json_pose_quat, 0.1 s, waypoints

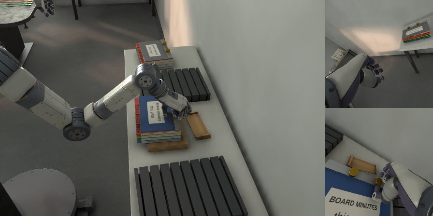R 508 -518 97, 1 -3 -100, 62 -78 3, 16, tips 17 25 106, 17 69 108, 6 43 73, -10 41 64, -22 40 58. L 499 290 283, 17 0 -98, -98 0 -17, 10, tips 15 -35 124, 21 -59 126, 4 -60 125, -12 -60 121, -28 -62 109. Base. Camera -105 -1003 818, 56 51 -65, 68 -74 0
{"right": {"position": [0.508, -0.518, 0.097], "rotation": [0.015, 0.945, 0.328, 0.001], "gripper": 0.016, "thumb": [0.017, 0.025, 0.106], "index": [0.017, 0.069, 0.108], "middle": [0.006, 0.043, 0.073], "ring": [-0.010, 0.041, 0.064], "little": [-0.022, 0.040, 0.058]}, "left": {"position": [0.499, 0.290, 0.283], "rotation": [0.062, -0.704, 0.705, -0.061], "gripper": 0.010, "thumb": [0.015, -0.035, 0.124], "index": [0.021, -0.059, 0.126], "middle": [0.004, -0.060, 0.125], "ring": [-0.012, -0.060, 0.121], "little": [-0.028, -0.062, 0.109]}, "base": [0.000, 0.000, 0.000]}

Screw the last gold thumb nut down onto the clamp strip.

{"right": {"position": [0.511, -0.518, 0.097], "rotation": [0.010, 0.706, 0.708, 0.011], "thumb": [0.017, 0.025, 0.107], "index": [0.017, 0.068, 0.107], "little": [-0.021, 0.040, 0.057]}, "left": {"position": [0.499, 0.290, 0.282], "rotation": [0.065, -0.704, 0.704, -0.062], "thumb": [0.015, -0.034, 0.124], "little": [-0.028, -0.063, 0.109]}}
